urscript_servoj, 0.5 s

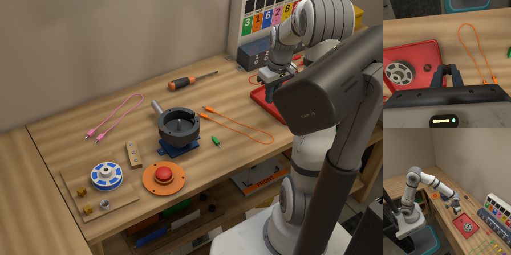R joints 31 20 115 1 45 -31, 457 -235 945, 1 0 -100, 1 100 0, 18. Torso joints 469. Base. Camera -334 593 1920, 59 -39 -71, -53 -84 2
servoj([0.5385, 0.3496, 2.0051, 0.0108, 0.7839, -0.5411])
rq_move(214)
set_torso([0.469])
set_base([0.000, 0.000, 0.0000])

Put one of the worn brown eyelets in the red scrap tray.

servoj([0.6785, 0.4940, 1.9464, 0.0026, 0.6952, -0.6762])
rq_move(255)
set_base([0.000, 0.000, 0.0003])
